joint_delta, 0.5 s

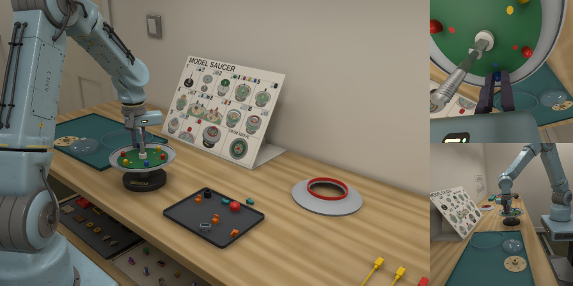R joints -35 25 -12 111 -10 55 -53, 464 191 97, -3 -4 -100, -86 50 0, 12. Torso joints 430. Base. Camera -133 -666 552, 67 62 -41, 68 -74 0

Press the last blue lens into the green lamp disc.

R499493500495493514498488
